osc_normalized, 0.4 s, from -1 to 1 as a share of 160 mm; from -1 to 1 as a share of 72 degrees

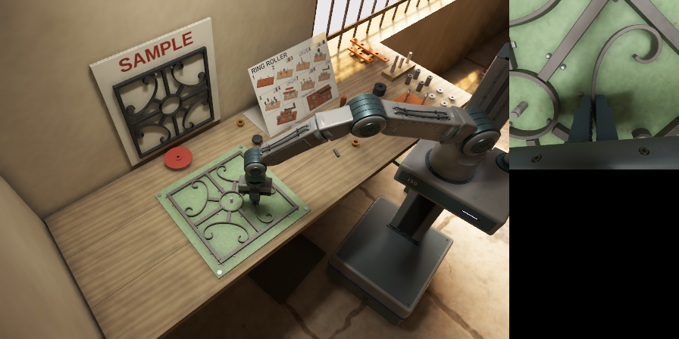R 538 -459 32, -1 0 -100, -57 82 1, 4. Base. Camera 1081 8 1134, -46 -40 -79, -66 75 0

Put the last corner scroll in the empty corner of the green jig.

[-0.014, 0.014, -0.036, 0.000, 0.000, 0.000, 1.00, 0.000, 0.000, 0.000]
